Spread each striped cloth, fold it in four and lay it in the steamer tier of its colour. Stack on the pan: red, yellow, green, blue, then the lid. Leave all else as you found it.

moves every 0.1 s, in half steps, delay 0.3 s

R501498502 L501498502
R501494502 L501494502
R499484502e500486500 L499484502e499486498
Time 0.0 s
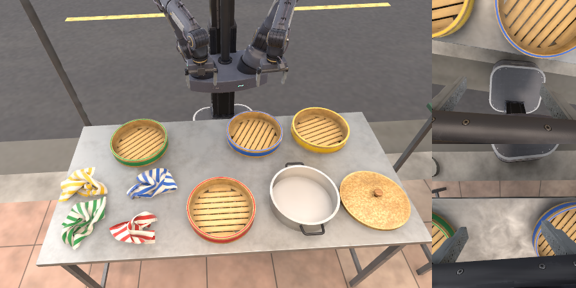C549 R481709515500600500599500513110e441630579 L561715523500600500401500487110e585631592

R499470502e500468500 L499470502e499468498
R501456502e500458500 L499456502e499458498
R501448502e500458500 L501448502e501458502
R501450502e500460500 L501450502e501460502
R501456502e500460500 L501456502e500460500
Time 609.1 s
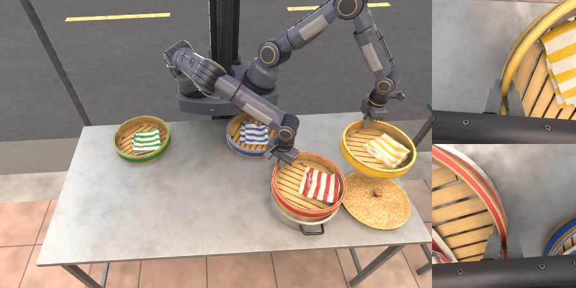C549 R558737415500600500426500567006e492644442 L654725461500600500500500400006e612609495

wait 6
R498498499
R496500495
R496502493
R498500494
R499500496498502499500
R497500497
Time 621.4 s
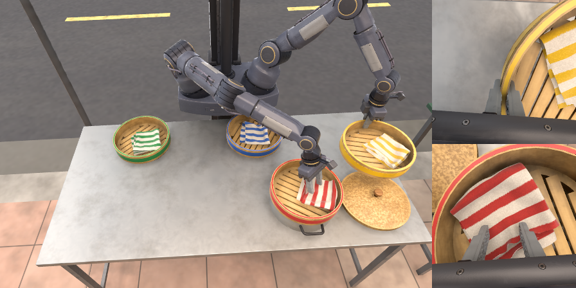C549 R591742394525593473426500432044e510667448 L654725461500600500500500400006e612609495

R497504503
R496502501
R498504501
R498504501
R497498503
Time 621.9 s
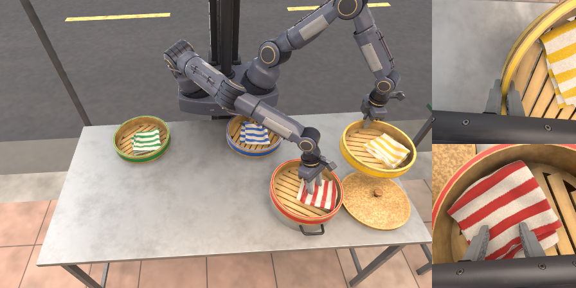C549 R592743395525593473426500433044e510668448 L654725461500600500500500400006e612609495

hold
hold
hold
hold
hold
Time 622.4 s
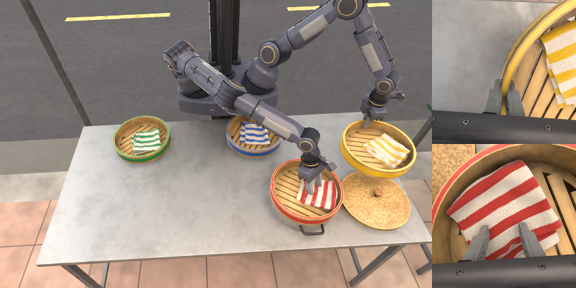C549 R592743394525593473426500433044e510668448 L654725461500600500500500400006e612609495

hold
R495498504
R490498503
R486498502
R486498502
R486500502
R486500502
R486498502
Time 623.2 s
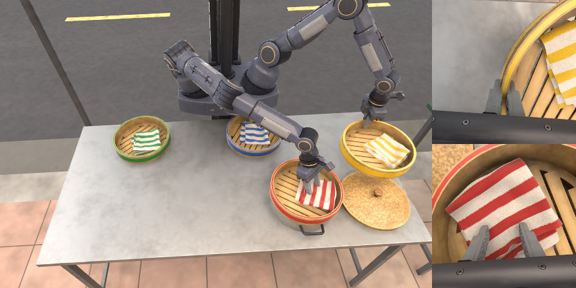C549 R590743395525593472426500433044e508666446 L654725461500600500500500400006e612609495

R486498502
R490500501
hold
hold
R494498502
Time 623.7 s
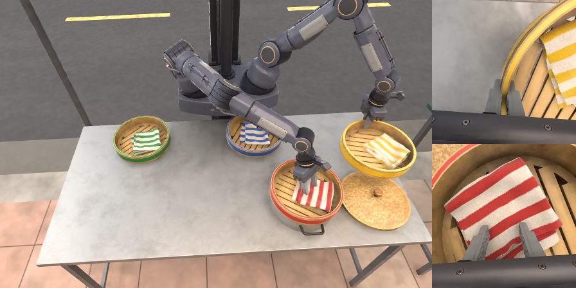C549 R587743394525593472426500433044e505664444 L654725461500600500500500400006e612609495

R490498503
R488500501
R488498501498498501500
R486498502
R486500502
R485498500
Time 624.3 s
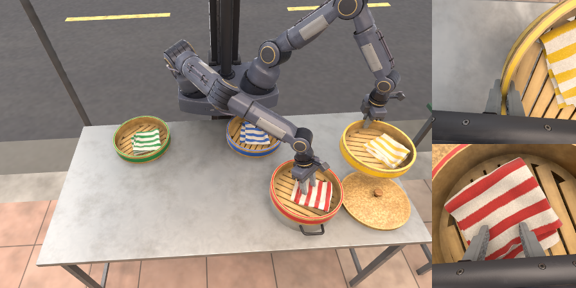C549 R585743394525593472426500433044e503663443 L654725461500600500500500400006e612609495

R485498500
R486500502
R488500501
R490498503
R494498502
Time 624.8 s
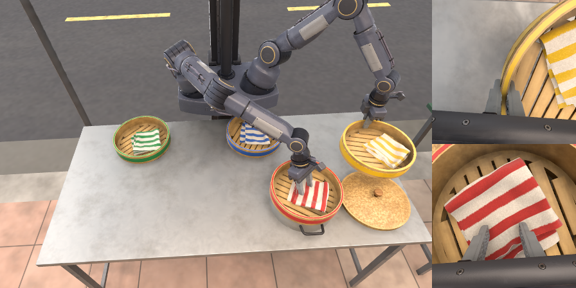C549 R582743394525593472427499432044e500661442 L654725461500600500500500400006e612609495

hold
hold
R499482502
R501464502499502498497
R501454502
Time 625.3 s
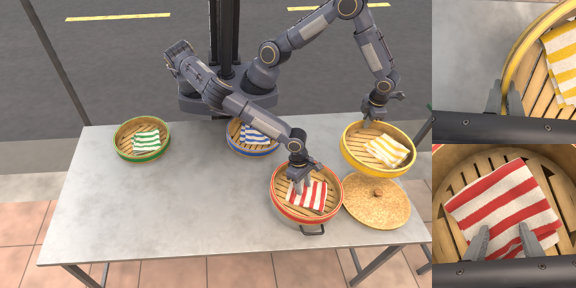C549 R581743394525593472427500432044e499661441 L654725461500600500500500400006e612609495

R499458502502500499496
R499460502
R499460502
R499458502
R497462503500500500496
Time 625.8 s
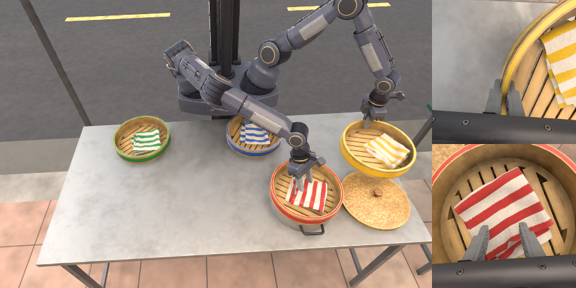C549 R581734394526593473426501433042e497655441 L654725461500600500500500400006e612609495

R499464502
R499466502
R496478501
hold
hold
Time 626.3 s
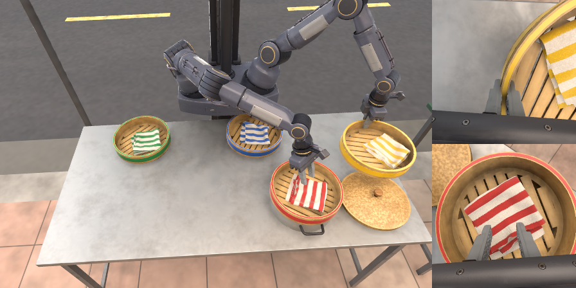C549 R581724394526593473426501433036e496650442 L654725461500600500500500400006e612609495

R499500502
hold
hold
R467496514502512499500 L491492498
R436494525506522500497 L486488496
R423492529508526500500 L484486494
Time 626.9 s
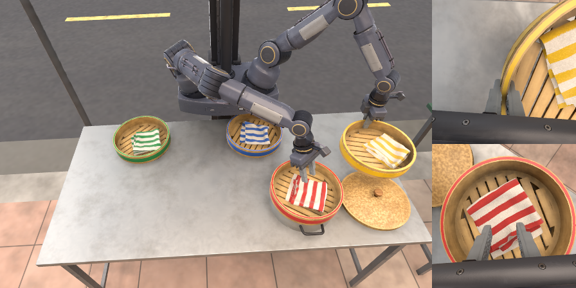C549 R581723394525593473426500433036e496650442 L654725461500600500500500400006e612609495

R424492532509528502500 L485488492
R428494531509528502500 L487490491
R428494531509526502496 L486488494
R427494529509526502500 L486488494
R425494530509528502500e462462511 L485488492
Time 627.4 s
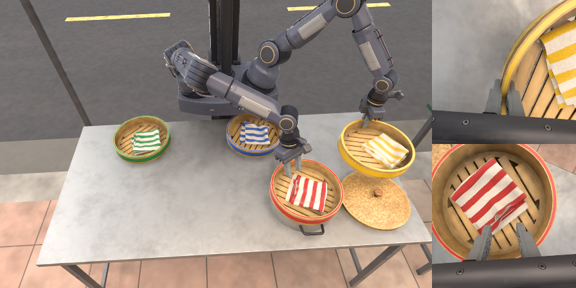C549 R564721401519594473413504450033e482637441 L651723459500600500500500400006e610608495

R426494532511528501500e460462514 L485488492498502501500
R432494530509524502500e462470511 L486488494
R459496518504514501500
R485498506
L498496501
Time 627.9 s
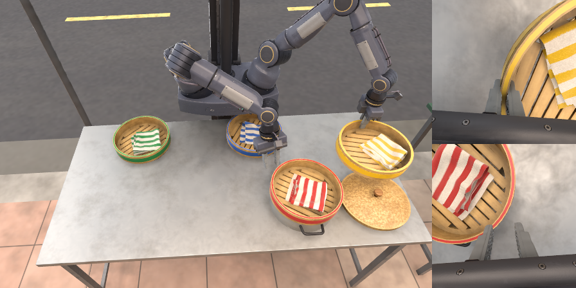C549 R545720409512597477404506474031e470627444 L648721457500600500499500400006e608606496

hold
hold
hold
hold
L496496501
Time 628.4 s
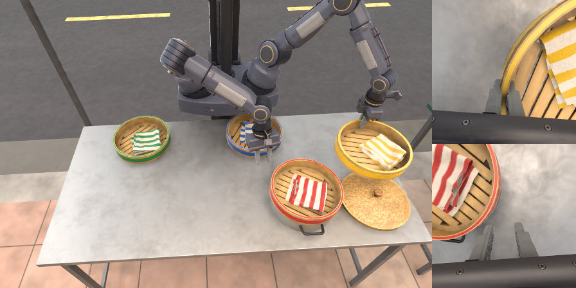C549 R542720410511597478403506478031e469626444 L647720456500600500499500400006e608606496

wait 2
L499496502
hold
R479498506502504499500 L486496496
R448498513504510501500 L462496484
R426498519504514501500 L445494476
R421500521504516501500 L440494474
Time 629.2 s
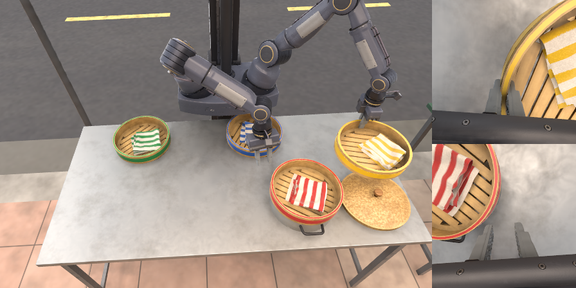C549 R540720411511597478402506479031e468625444 L646720456500600500499500400006e607606496

R423500522504516501500 L443496475
R424500524506516500500 L445498476
R424500524506516500497 L445498476496500501500
R424500524504516501500 L445496476
R424500524504516501500 L448496478
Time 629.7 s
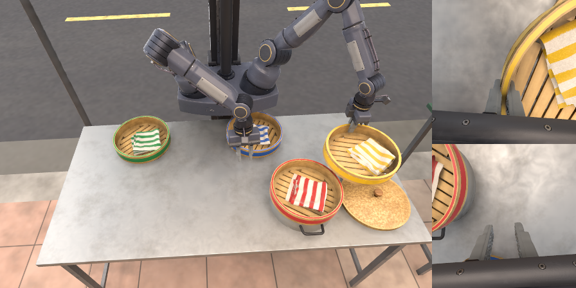C549 R520720416507598482400506494031e454619449 L631720449500600500499500400006e602603493

R424502526506514500500 L450496479
R427502527506514500500 L453496480
R427500527504516501500 L453498480
R427500527504516501500 L455498480
R427502529506516500500 L457496479
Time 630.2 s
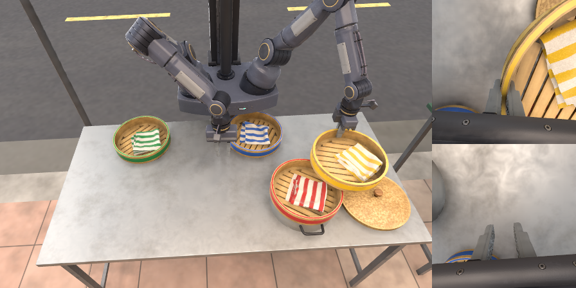C549 R500721422505599485401506509028e441613456 L618720443500600500499500400006e598602491

R427502529506516500500 L457496481
R429502529504514501500 L460498484
R428502531504516501500 L462498484
R430502533506516500500 L464498483
R430502533507516502500 L466498485
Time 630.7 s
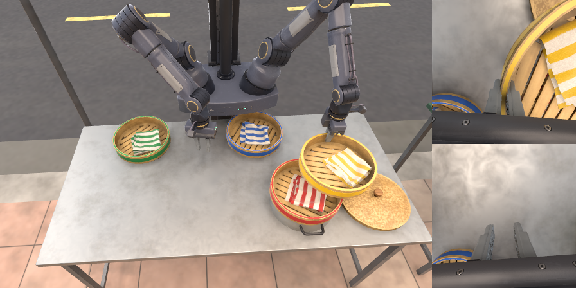C549 R480721430503599489403505524028e431608466 L606720437500600500499500400006e594602487

R430504533507516502500 L469498486
R432504532504514501500 L469496486
R433502534504514501500 L471496487
R431502537504516501500 L474498489
R435502533504516501500 L478498490
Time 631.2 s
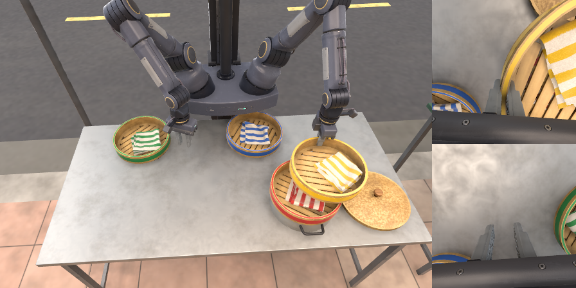C549 R461722438501600494408503538028e423605477 L597721433500600500499500400006e591602483

R433504536506516500500 L478498490
R433504536506516500500 L481498491
R435504535504512501500 L483498492
R436504537 L485498492
R436504537 L486498494
